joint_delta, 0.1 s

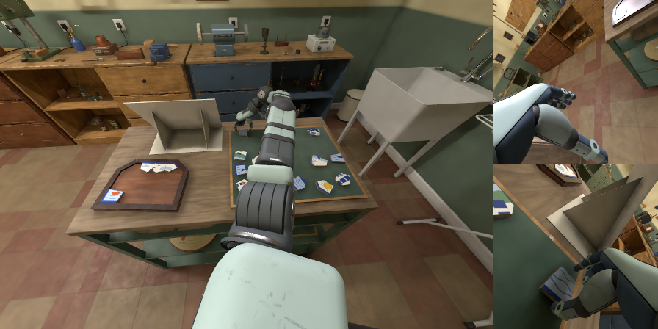R joints 166 81 -68 33 -63 -57 -44, 264 -712 38, 0 0 -100, 97 25 0, 39, tips 13 4 104, 13 75 105, 5 36 62, -8 34 55. L joints 169 71 47 99 80 -29 -88, 423 376 275, 1 0 -100, -87 50 -1, 81, tips 13 10 103, 18 -89 104, 3 -90 105, -11 -90 102. Torso joints 677. Base. Head -75 50. Camera 71 -75 566, 17 -62 -77, -96 -26 0

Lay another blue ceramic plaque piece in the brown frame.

R445518553487507504490499t500500500i500500500m500500500r500500500 L500501500501500501500500 T501 B500500500
